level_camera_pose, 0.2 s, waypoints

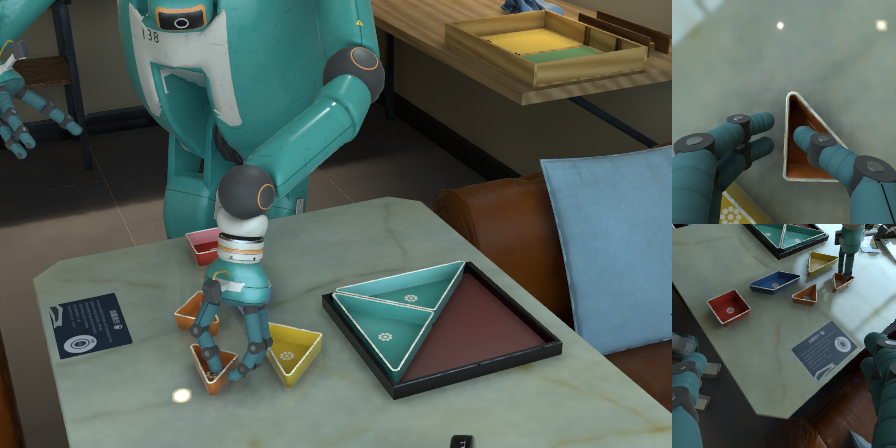R -459 502 1356, 67 68 -29, -24 -17 -96, 126, tips 0 -75 146, 12 74 147, -12 74 147. L -164 711 1029, -15 95 -29, -92 -3 40, 16, tips 0 17 145, 12 -16 146, -12 -16 146. Base. Camera 1441, -1 44 90, 100 3 0
R385626589567568471476483404126t500500500i500500500m500500500 L459678507485595471408497540016t500500500i500500500m500500500 B500500500

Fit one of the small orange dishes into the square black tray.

L459679507485595471408497540009t500497500i500504500m500504500
